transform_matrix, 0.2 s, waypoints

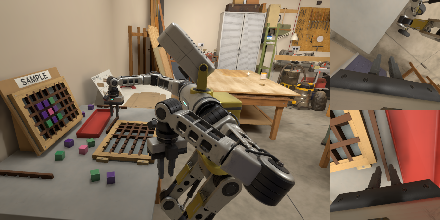R 458 -374 54, -1 0 -100, 97 -23 0, 23. L 249 329 131, 0 -1 -100, -98 -22 0, 23. Base. Camera 349 851 536, -16 -92 -35, -99 16 3
right matrix: 0.231 0.973 -0.005 0.458 0.973 -0.231 -0.005 -0.374 -0.006 -0.004 -1.000 0.054; gripper: 0.023
left matrix: 0.221 -0.975 -0.002 0.249 -0.975 -0.221 -0.006 0.329 0.005 0.004 -1.000 0.131; gripper: 0.023
base: 0.000 0.000 0.000

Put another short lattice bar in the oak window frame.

right matrix: 0.222 0.975 -0.006 0.458 0.975 -0.223 -0.005 -0.373 -0.006 -0.004 -1.000 0.042
